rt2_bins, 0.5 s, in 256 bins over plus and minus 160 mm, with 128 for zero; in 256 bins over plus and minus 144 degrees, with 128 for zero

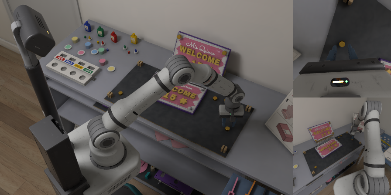R 637 -198 56, 0 0 -100, -74 68 0, 36. Base. Camera -318 -828 1487, 40 54 -74, 77 -63 -5

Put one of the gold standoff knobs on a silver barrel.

0 127 128 121 128 128 128 172 128 128 128
